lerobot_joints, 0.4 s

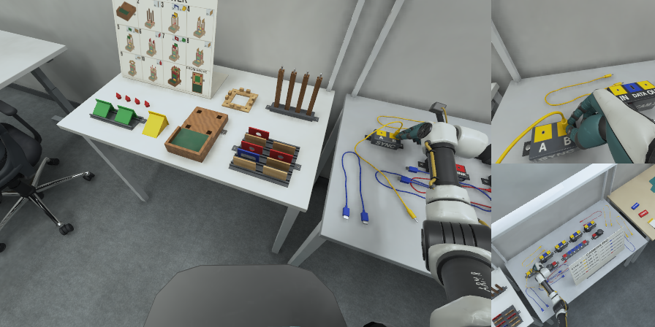R joints 35 38 57 39 -46 42, 615 -561 823, 45 39 -80, 62 -78 -3, 0, tips 14 40 123, 16 55 125, 7 44 69, -10 41 61, -21 39 54. Torso joints 306. Base. Head -1 51. Camera 97 -6 1395, 57 0 -82, -1 -100 0
{"j1.pos": 35.3, "j2.pos": 37.7, "j3.pos": 57.2, "j4.pos": 38.7, "j5.pos": -45.8, "j6.pos": 42.2, "grip.pos": 0, "thumb_x.pos": 14.5, "thumb_y.pos": 39.9, "thumb_z.pos": 122.6, "index_x.pos": 16.3, "index_y.pos": 54.5, "index_z.pos": 124.8, "middle_x.pos": 6.6, "middle_y.pos": 43.7, "middle_z.pos": 69.0, "ring_x.pos": -9.6, "ring_y.pos": 41.3, "ring_z.pos": 60.7, "little_x.pos": -20.8, "little_y.pos": 39.2, "little_z.pos": 54.4, "t1.pos": 306.3, "forward.pos": 0.0, "left.pos": 0.0, "turn_left.pos": 0.0, "pan.pos": -0.5, "tilt.pos": 51.2}

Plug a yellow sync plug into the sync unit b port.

{"j1.pos": 42.3, "j2.pos": 32.7, "j3.pos": 56.2, "j4.pos": 18.6, "j5.pos": -58.1, "j6.pos": 41.9, "grip.pos": 13, "thumb_x.pos": 15.0, "thumb_y.pos": 27.7, "thumb_z.pos": 124.3, "index_x.pos": 15.3, "index_y.pos": 65.8, "index_z.pos": 125.4, "middle_x.pos": 6.6, "middle_y.pos": 43.9, "middle_z.pos": 73.9, "ring_x.pos": -10.3, "ring_y.pos": 41.4, "ring_z.pos": 65.1, "little_x.pos": -20.9, "little_y.pos": 38.8, "little_z.pos": 58.9, "t1.pos": 306.3, "forward.pos": 0.1, "left.pos": 0.1, "turn_left.pos": 0.0, "pan.pos": -0.5, "tilt.pos": 51.2}
